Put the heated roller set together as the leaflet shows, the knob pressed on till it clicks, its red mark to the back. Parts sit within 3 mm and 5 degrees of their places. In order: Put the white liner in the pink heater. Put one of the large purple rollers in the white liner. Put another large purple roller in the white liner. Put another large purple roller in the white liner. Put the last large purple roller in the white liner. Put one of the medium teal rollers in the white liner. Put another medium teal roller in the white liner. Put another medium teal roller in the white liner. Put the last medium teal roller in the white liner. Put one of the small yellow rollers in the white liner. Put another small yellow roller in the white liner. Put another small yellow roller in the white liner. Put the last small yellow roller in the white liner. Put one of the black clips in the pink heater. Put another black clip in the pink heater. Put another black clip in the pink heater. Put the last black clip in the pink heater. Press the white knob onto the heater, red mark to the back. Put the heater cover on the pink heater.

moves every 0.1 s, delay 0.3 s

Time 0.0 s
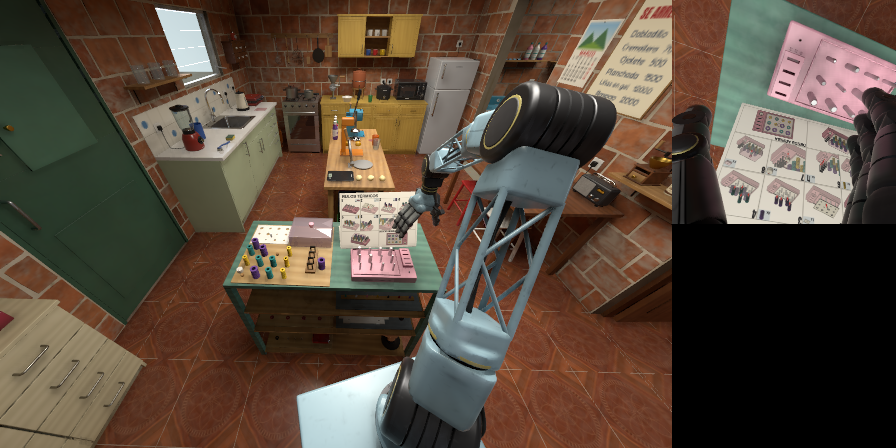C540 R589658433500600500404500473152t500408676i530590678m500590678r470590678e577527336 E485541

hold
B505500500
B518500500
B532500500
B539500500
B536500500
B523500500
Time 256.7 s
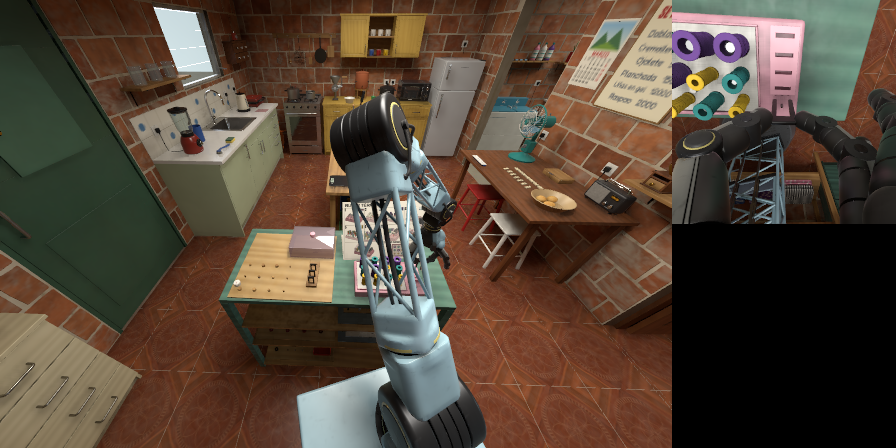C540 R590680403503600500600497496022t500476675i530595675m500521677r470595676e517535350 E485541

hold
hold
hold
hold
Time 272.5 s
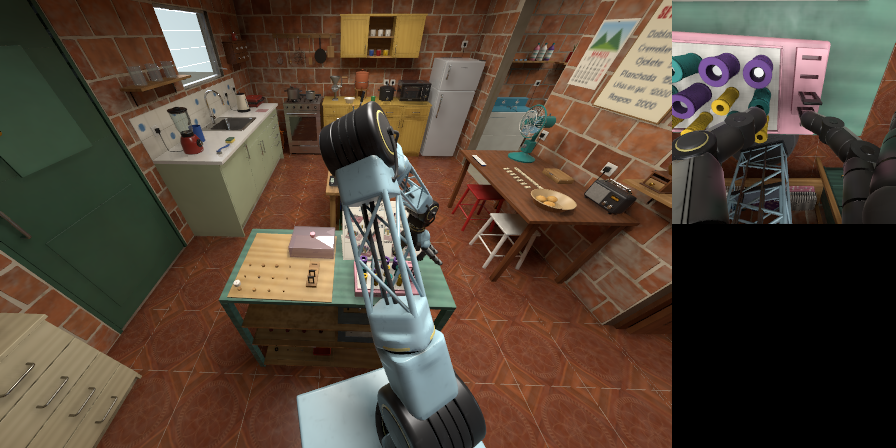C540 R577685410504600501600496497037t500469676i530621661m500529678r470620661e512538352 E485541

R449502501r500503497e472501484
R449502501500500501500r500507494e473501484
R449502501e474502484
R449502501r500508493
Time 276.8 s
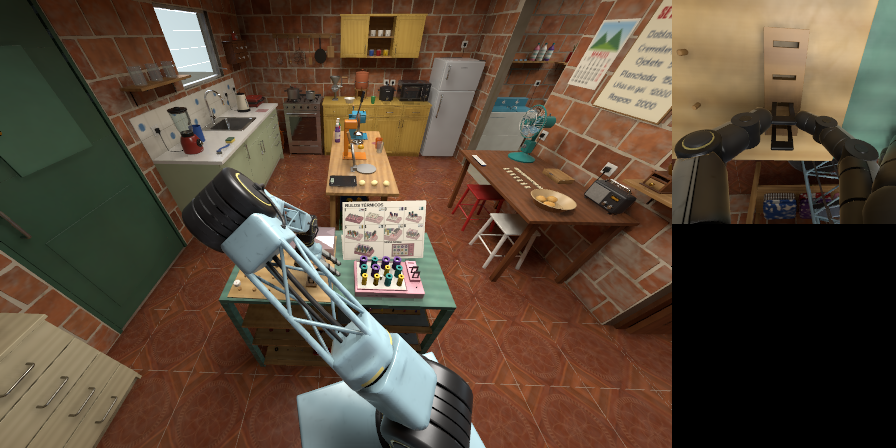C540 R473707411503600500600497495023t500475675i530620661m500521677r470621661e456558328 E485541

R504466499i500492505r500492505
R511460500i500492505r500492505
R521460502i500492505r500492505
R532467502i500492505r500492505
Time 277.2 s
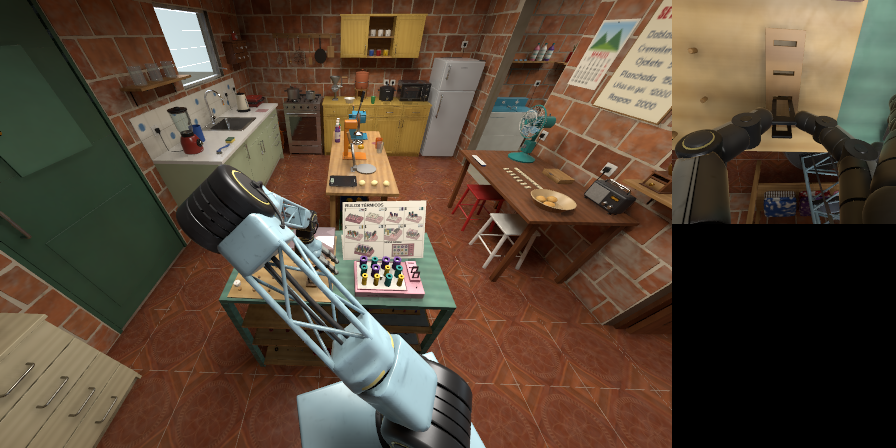C540 R474699411503600500600497495022t500476675i530611668m500521677r470611668e457556325 E485541

R542476502e519484503
R548486502e519489508
R551493502e520491513
R553496503
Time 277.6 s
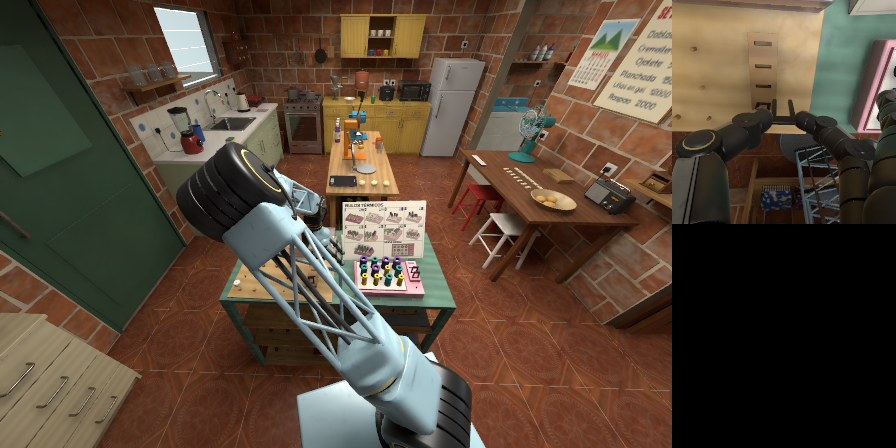C540 R484684411503600501600497495022t500476675i530601674m500521677r470602674e464545321 E485541

R553496503
R553496502
R553496502500499499500
R553497502e521497517
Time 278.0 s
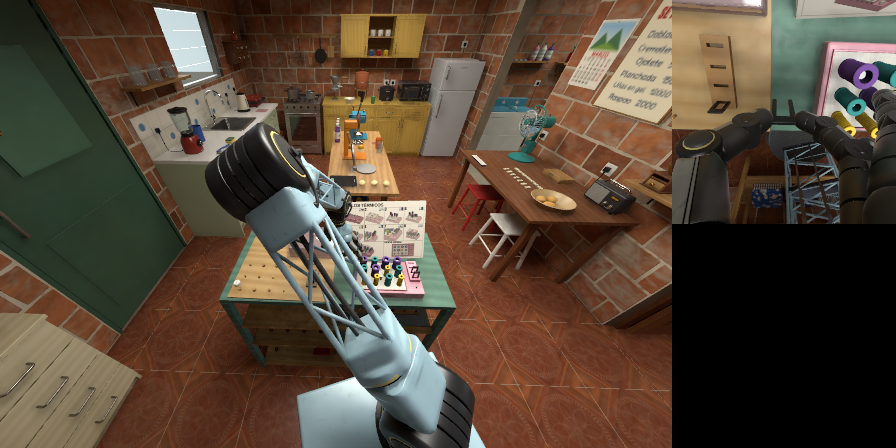C540 R507680413503600500600497495022t500476675i530599675m500521677r470600675e473540326 E485541

R553497502e521499518
R552496502e523499518
R553496502500500500500e525499517
R553496503
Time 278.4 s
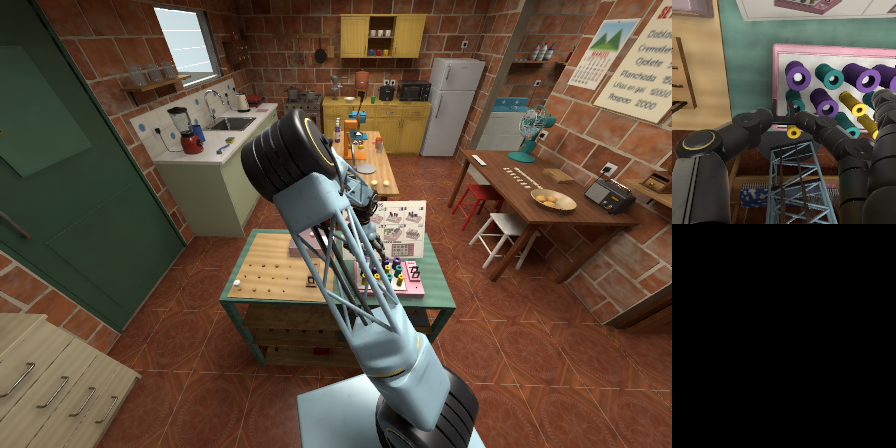C540 R530679414503600500600497496022t500476675i530599675m500521677r470600675e484537333 E485541

R552496503
R552496502500499499500
R553496501
R552497502
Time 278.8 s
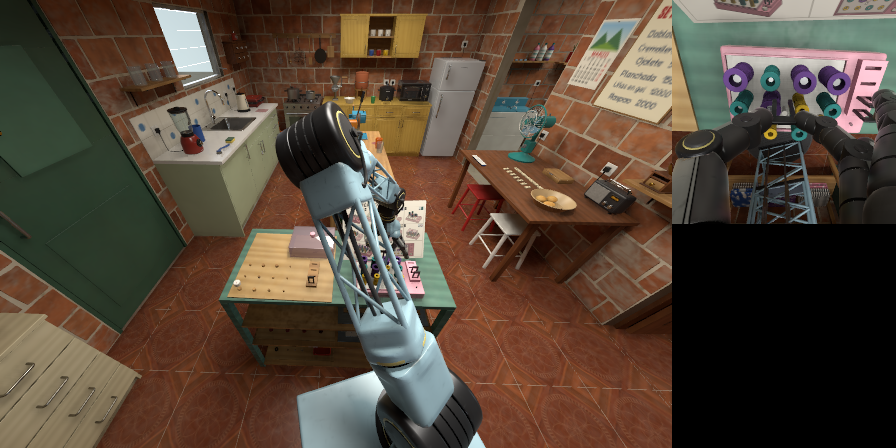C540 R553677415503600500600497496022t500476675i530599675m500521677r470600675e495536341 E485541

R551497503e525505518
R545500502e522507517
R536505501e520508516
R524511500e515508513
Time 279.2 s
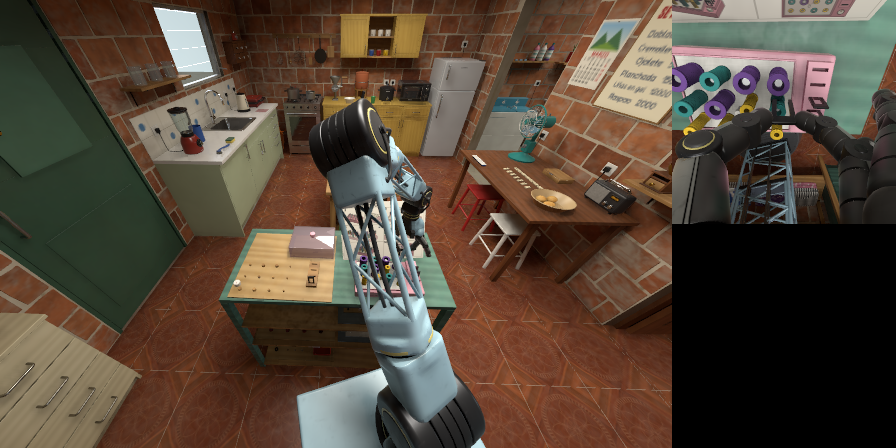C540 R576676416503600500600497497022t500476675i530599675m500521677r470600675e508537349 E485541

R512514501e508508511
R504512500e503506507
R500506500e501503503
hold
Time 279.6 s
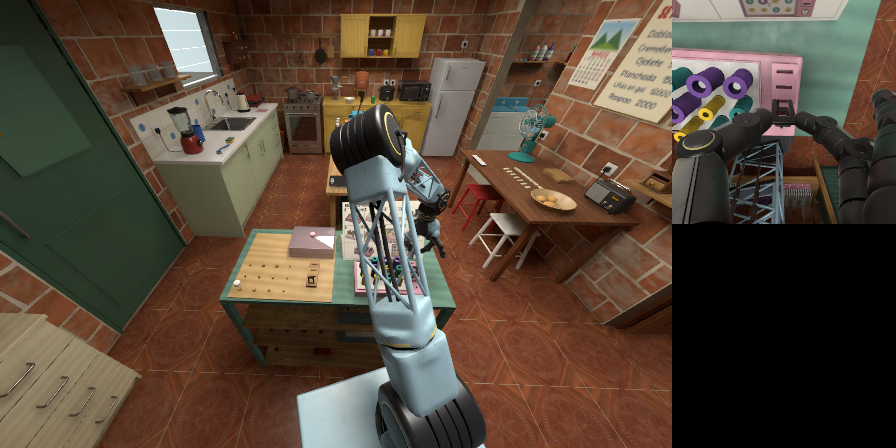C540 R590679417503600500600497497022t500476675i530599675m500521677r470600675e517540356 E485541

hold
R500507500
R500514500
R500519500
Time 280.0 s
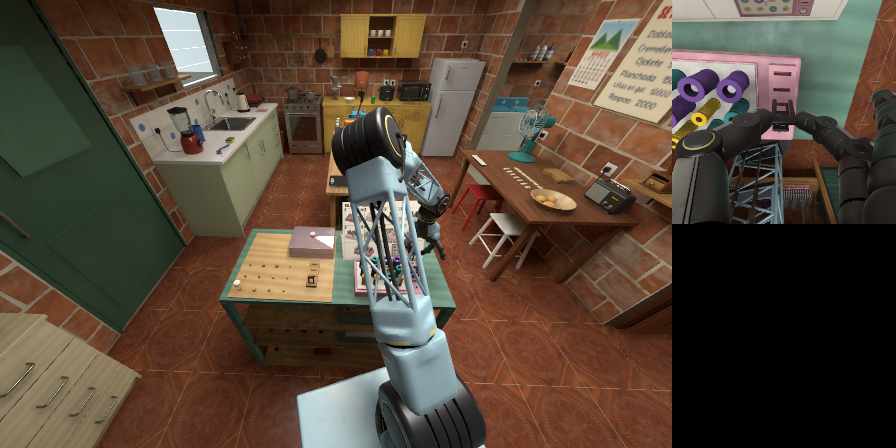C540 R590681417503600500600497497022t500476675i530599675m500521677r470600675e518542358 E485541

R500521499501500500500
R500519499
R500514499
R499510500
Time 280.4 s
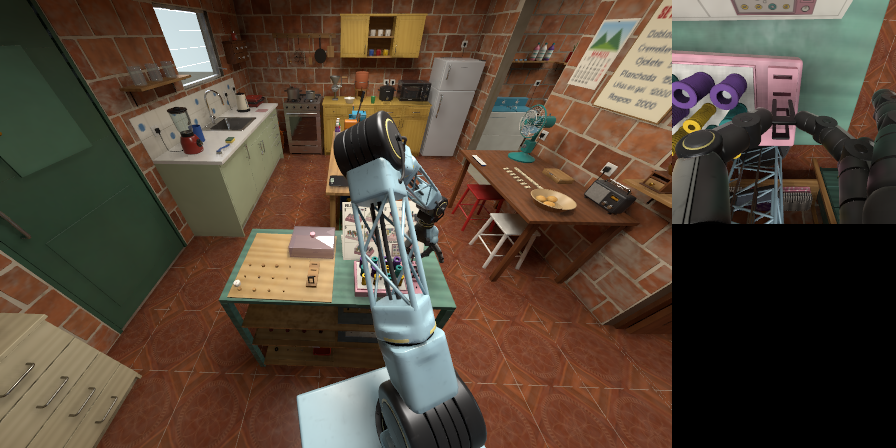C540 R590688417504600500600496497022t500476675i530599675m500521677r470600675e519544360 E485541

R499507500
R501507500
R501508499
R500508500
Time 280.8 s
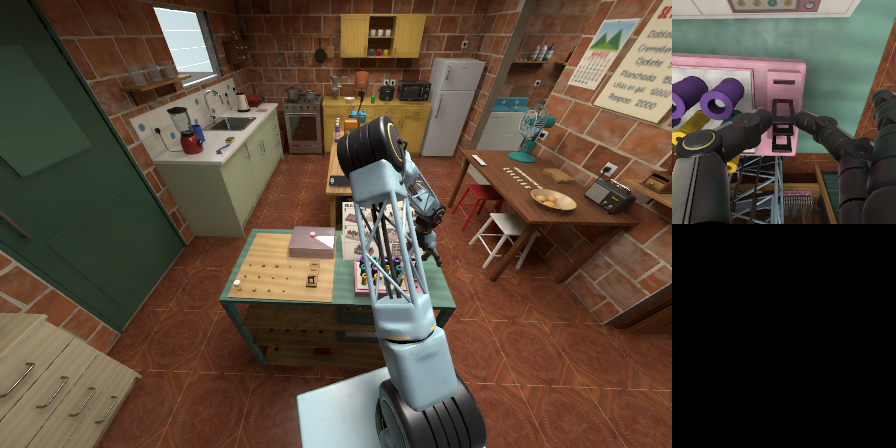C540 R590694417503600501600497497022t500476675i530599675m500521677r470600675e520547363 E485541

R500508500e498506504
R500505500e498504503
hold
hold
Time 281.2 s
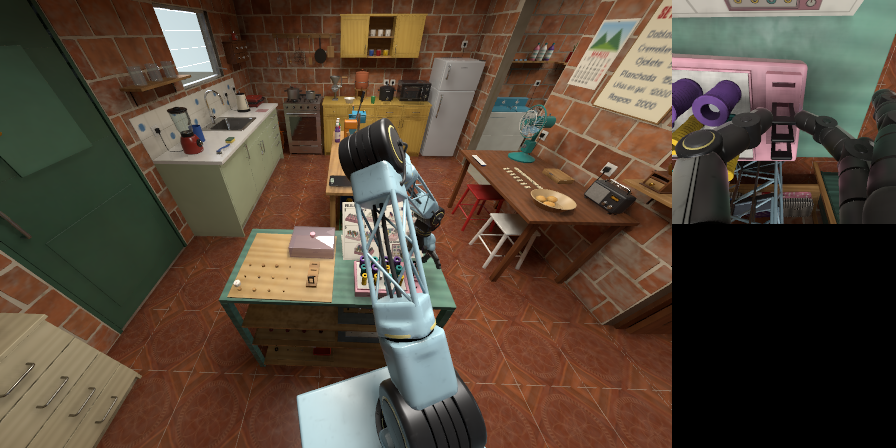C540 R590697417504600501600496497022t500476675i530599675m500521677r470600675e521548365 E485541

hold
Rt500511496m500483494
Rt500504499m500494498
Rt500499500m500500501
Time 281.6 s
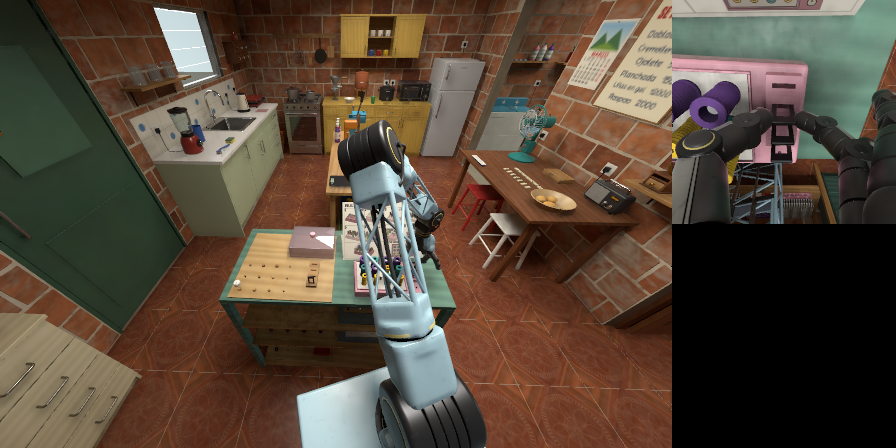C540 R590698417504600501600496497022t500476675i530599675m500521677r470600675e521549366 E485541

Rm500501500
Rt500499500
Rt500499500m500500499
Rt500497500m500502500
Rt500495500m500504500
hold
Rt500498500i500511493m500503500r500511493
R500498500t500499500i500515491m500502500r500518488
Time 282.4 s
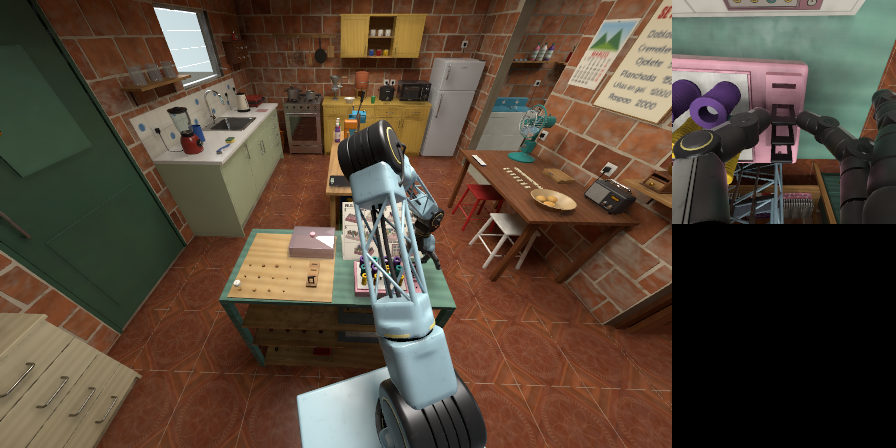C540 R590698417504600501600496497027t500473675i530599675m500524677r470600675e521549366 E485541

R500491500i500515490m500502500r500519487
R498483500i500513491r500514489
R493475499i500505495r500508493
R486472498i500506495r500505496
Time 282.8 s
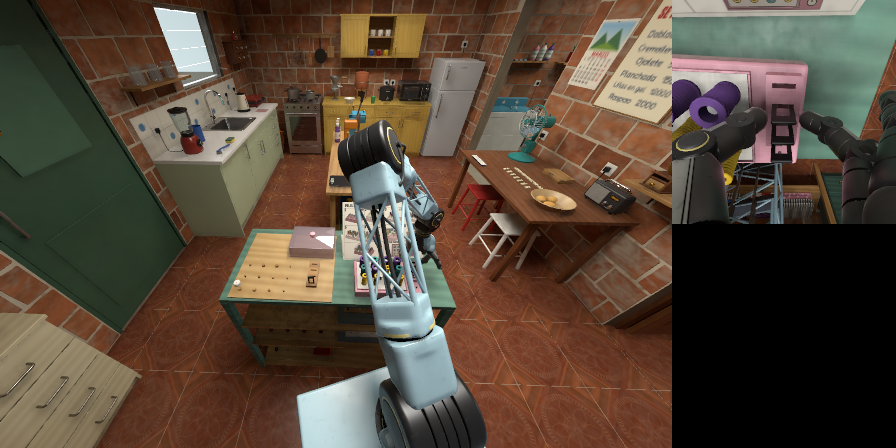C540 R590698417504600501600496497035t500470675i530608670m500528678r470608669e521549365 E485541

R473478496i500505496
R462487496i500504496r500501499
R453496495i500505496e469494482
R450501494i500506495r500501499
